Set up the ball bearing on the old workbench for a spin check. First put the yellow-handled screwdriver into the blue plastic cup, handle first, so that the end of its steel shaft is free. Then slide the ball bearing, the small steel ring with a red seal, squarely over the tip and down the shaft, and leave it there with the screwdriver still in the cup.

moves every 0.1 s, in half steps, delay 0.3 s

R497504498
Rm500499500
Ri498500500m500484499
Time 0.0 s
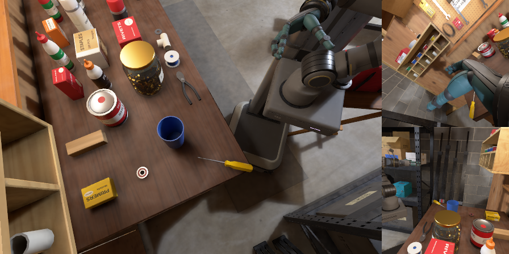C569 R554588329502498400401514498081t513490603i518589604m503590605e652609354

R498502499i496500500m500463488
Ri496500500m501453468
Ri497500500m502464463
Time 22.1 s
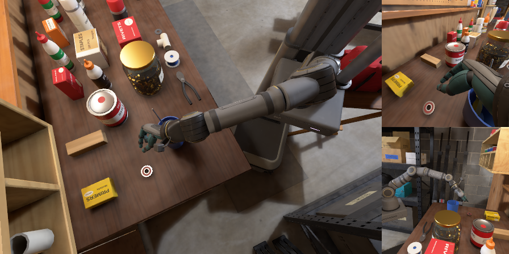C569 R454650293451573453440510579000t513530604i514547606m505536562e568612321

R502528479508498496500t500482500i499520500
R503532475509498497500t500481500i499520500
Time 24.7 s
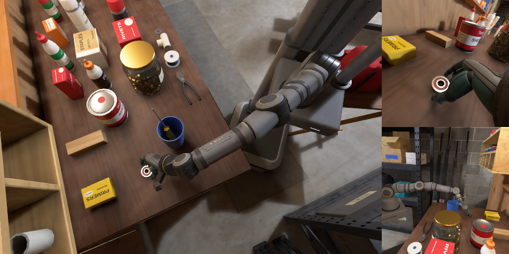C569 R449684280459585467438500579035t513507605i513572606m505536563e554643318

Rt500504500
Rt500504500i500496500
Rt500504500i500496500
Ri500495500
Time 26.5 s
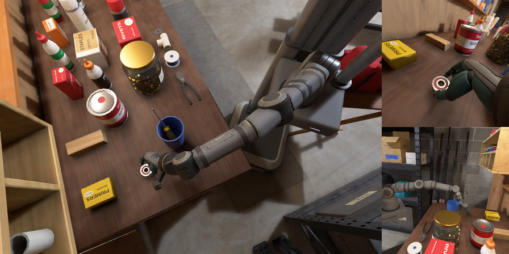C569 R450678281459585467438500578023t512514604i513562605m505537557e555639317

R503488502
R502496501m500501498
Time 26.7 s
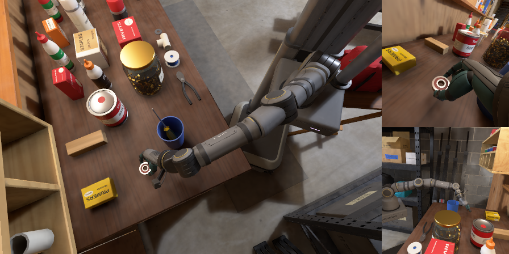C569 R451672281459585467438500578023t512514604i513562605m505537556e557634317

hold
hold
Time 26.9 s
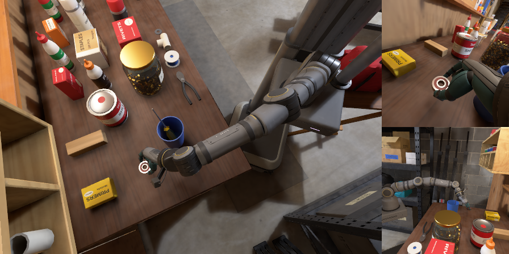C569 R451669282459585467438500578023t512514604i513563605m505537555e557633317

hold
R501480516496494499500
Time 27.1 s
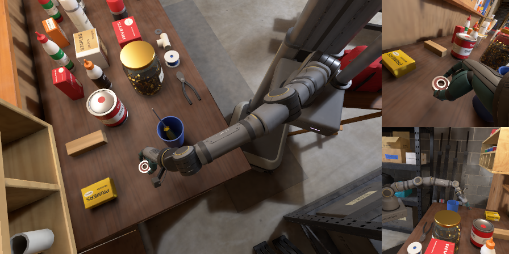C569 R452669282459585467438500579023t512514605i513563605m505537554e557633317

R504456529492488497500
R506426548489480495500
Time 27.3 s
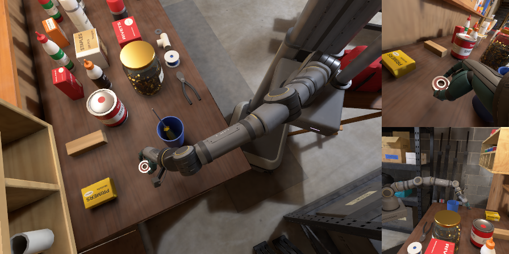C569 R452669282459585467438500579023t512514605i513563605m505538553e557633317

R509408557486474493500
R509396564484470491500
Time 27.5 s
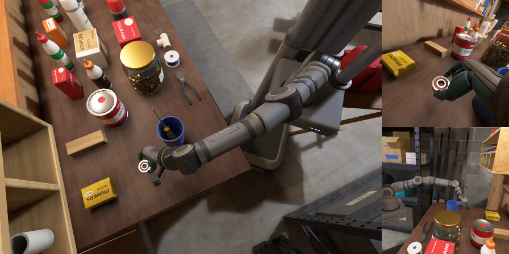C569 R452666284460585465436502577023t512514605i513563605m505538553e559628318

R510390570484470491500
R509390572484468491500
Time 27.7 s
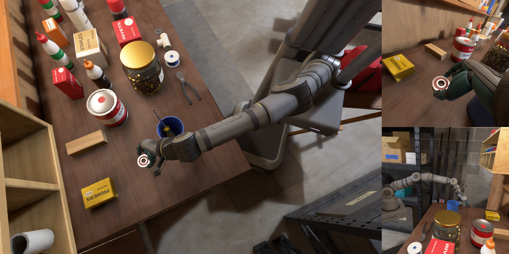C569 R452661287463584461432505574023t512514605i513563605m505538553e560624319

R510394574482468490500
R511406583482464490500
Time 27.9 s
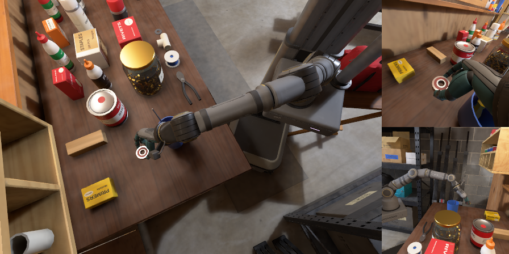C569 R453652292469583453426510567023t512514605i513563605m505538553e562615324

R512422593481462489500
R512444603480460491500
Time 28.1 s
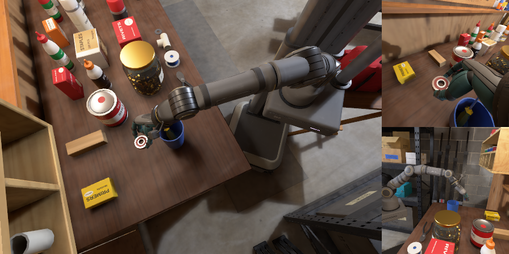C569 R454640300477581445420516557023t512514605i513563605m505538553e562607334

R513466608478460490500
R514490611480462491500
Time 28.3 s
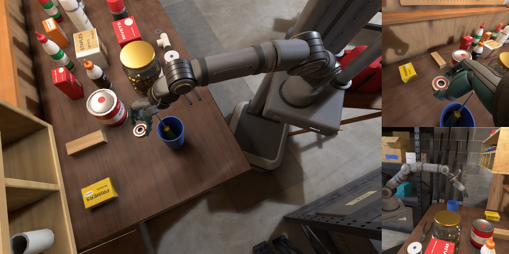C569 R455634305484579441416520550023t512514605i513563605m505538553e562605338

R513506608482464490500
R511514590486470493500
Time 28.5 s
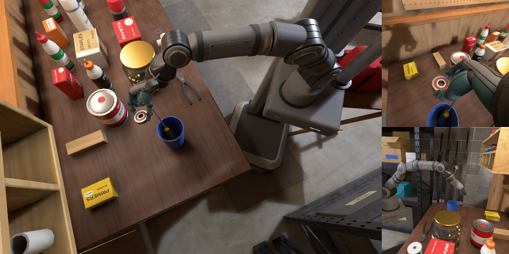C569 R456629313493575435411525538023t512514605i513563605m505538553e561603345

R510514567489478495500
R507510539492486497500
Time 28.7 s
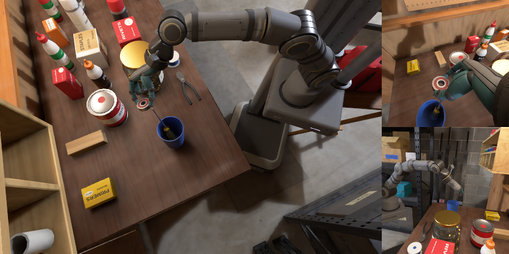C569 R458628323503571430408530527023t512514605i513563605m505538553e559602352

R505508518
R503506507
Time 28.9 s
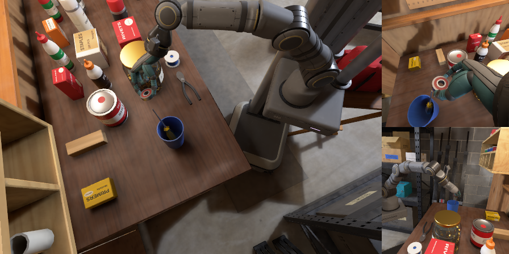C569 R459629332512568427407533516023t512514605i513563605m505538553e556605360

hold
hold
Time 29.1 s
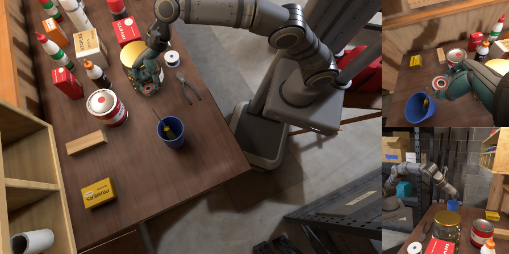C569 R460629334514566426407534512023t512514605i513563605m505538553e555605361

hold
hold
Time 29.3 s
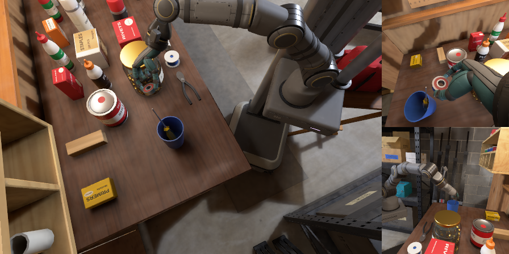C569 R460629334515566426407534512023t512514605i513563605m505538553e555605361

hold
hold
R502502497
Rt503519496
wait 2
R501510474501500498500
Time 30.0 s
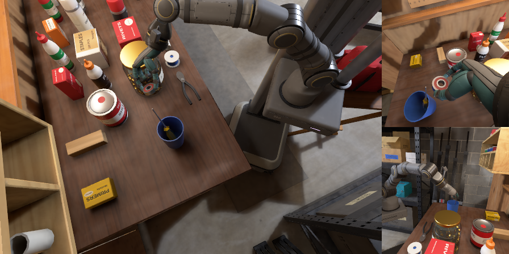C569 R460629334515566426407534512023t512514605i513563605m505538553e555605361

R500516451
R500524432
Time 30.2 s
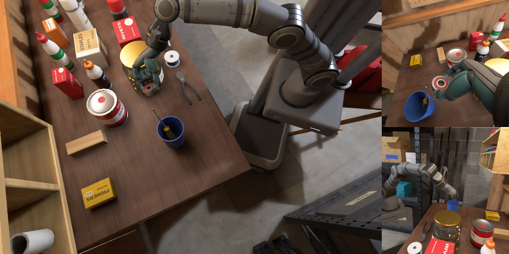C569 R460629334515566426407534512023t513514605i513563605m505538553e556605361

R502528436
R506530453
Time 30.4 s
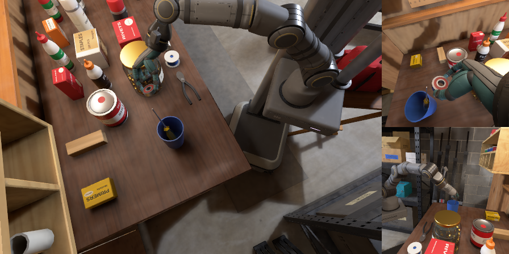C569 R460630333515566427407535513023t514514605i513563605m505538553e556605361

R509530470502498501500
R510532482
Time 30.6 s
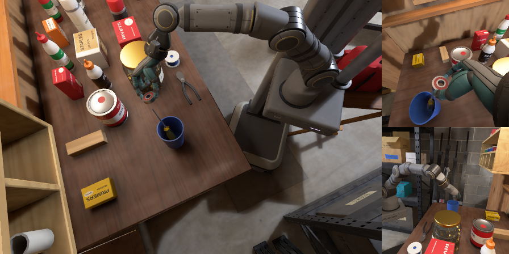C569 R460632327515566427407535512023t514514605i513563605m505538553e556605359

R511534488
R512542489
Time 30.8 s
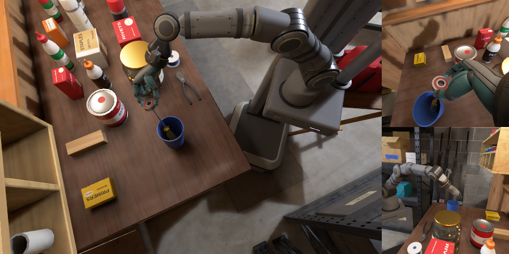C569 R460635322515567427407535512023t514514605i513563605m505538553e557604357

R515550489
R516558487
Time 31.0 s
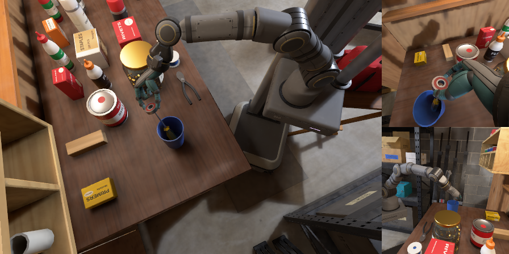C569 R461637321515567427407535512023t514514605i513563605m505538553e557604356

R516560487
R513550487
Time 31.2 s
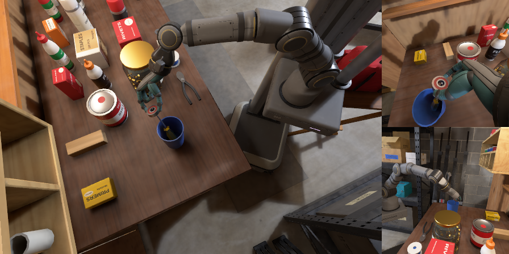C569 R462640321516567427407535512023t514514605i513563605m505538553e558603356

R511540491
R506524495
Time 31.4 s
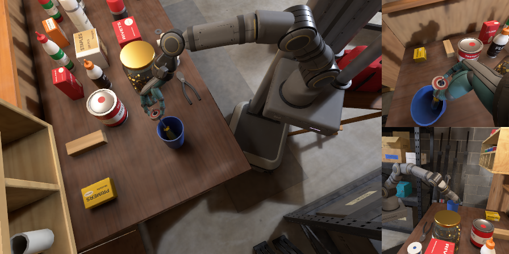C569 R463645320516567427407535512023t514514605i513563605m505538553e559602356

hold
Rt500519496
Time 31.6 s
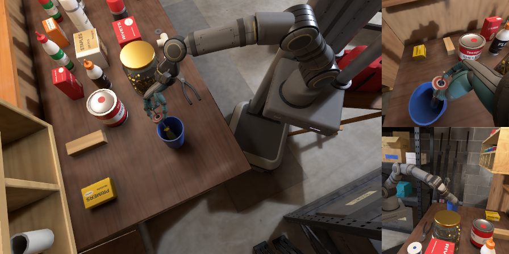C569 R464649319515567427407534512023t514514605i513563605m505538553e560602356

hold
hold
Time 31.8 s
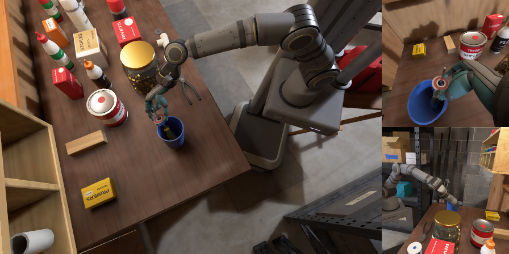C569 R465651318515567427407535512023t514514605i513563605m505538553e560601355

hold
hold
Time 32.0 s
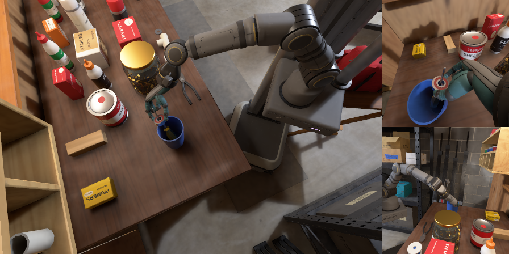C569 R465651318516567427407535512023t513514605i513563605m505538553e560601355

hold
R500502500
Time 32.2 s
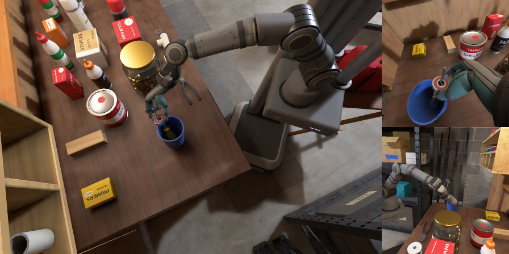C569 R465651318516567427407535512023t512514605i513563605m505538553e560601355

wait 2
Rt501510499i501490499
Rt501500500i500499500
Rt500499500i500501500
Rt500498500i500501500
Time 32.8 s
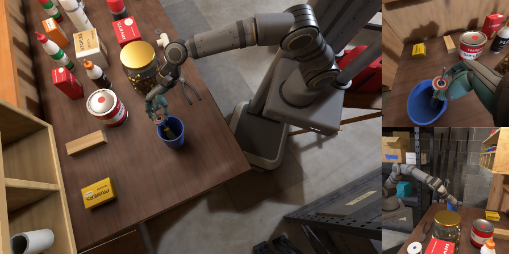C569 R465651318516567427407535512023t512514605i513563605m505538553e560601355

Rt500498500i500502500
Rt500497500i500502500
